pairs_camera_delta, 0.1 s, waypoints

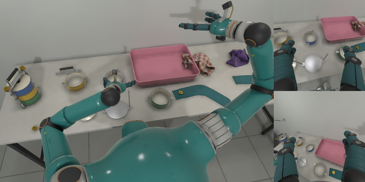R 237 -279 720, -57 -45 69, 82 -40 41, 126, tips 0 -75 146, 12 74 147, -12 74 147. L -88 -47 912, 5 -30 95, 100 4 -4, 126, tips 0 75 145, 12 -74 147, -12 -74 147. Base. Camera 987, 0 -59 -81

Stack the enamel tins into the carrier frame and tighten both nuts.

R: position x=-1 y=+0 z=+0 rotation rx=+0.0 ry=+0.0 rz=+0.2 | L: position x=-1 y=+0 z=+0 rotation rx=-0.2 ry=+0.2 rz=+0.3 | base forward=-8 left=-17 turn_left=+0.0
